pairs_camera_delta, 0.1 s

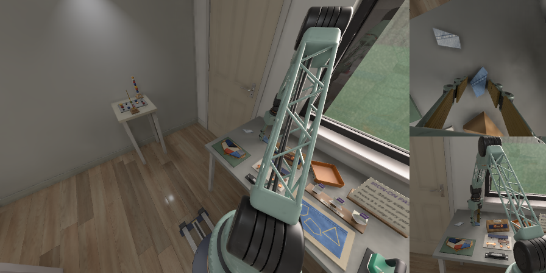R 505 11 1128, 0 73 68, 100 -7 7, 66. Base. Camera 808, 0 -73 -68

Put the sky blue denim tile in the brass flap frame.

position x=+0 y=+0 z=+1 rotation rx=+0.4 ry=+0.0 rz=+0.0 grip=-17 | base forward=+0 left=+0 turn_left=+0.0
